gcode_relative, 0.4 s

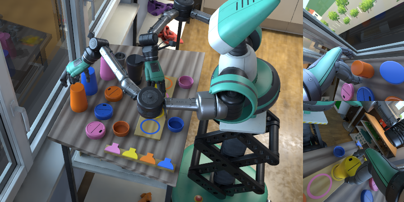R 364 75 143, 0 2 -100, -52 86 2, 77, tips 16 2 125, 24 94 126, 6 94 125, -11 43 56, -22 42 51. L 706 128 151, -1 1 -100, -88 -47 1, 80, tips 15 1 124, 24 -95 125, 6 -94 125, -10 -40 66, -22 -39 60. Base. Camera 173 1259 1333, 12 -68 -72, -97 -23 5

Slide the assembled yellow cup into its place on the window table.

T1 G91 G1 X-0.2 Y-0.1 Z-0.5 A0.0 B0.0 C0.0 S87.2
T1 M100 (thumb) 0.1 -7.3 -1.3
T1 M100 (index) 0.0 8.5 -0.3
T1 M100 (middle) -0.3 8.1 -0.1
T1 M100 (ring) -0.2 -0.9 2.2
